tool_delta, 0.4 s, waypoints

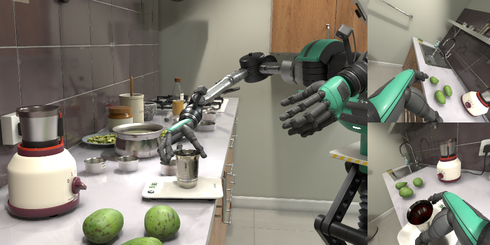R 4 316 1143, 30 66 -69, -91 0 -40, 96, tips 15 -8 124, 24 102 125, 6 103 125, -10 40 66, -21 39 60. L 217 141 872, -86 44 26, 21 -15 97, 96, tips 15 12 123, 21 -106 124, 4 -106 125, -13 -107 122, -28 -104 102. Camera 1318, 0 19 98, 100 0 0

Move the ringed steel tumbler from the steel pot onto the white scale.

R501500510500500500487t500506500i500494500m500493500r500500500l500500500 L500500500
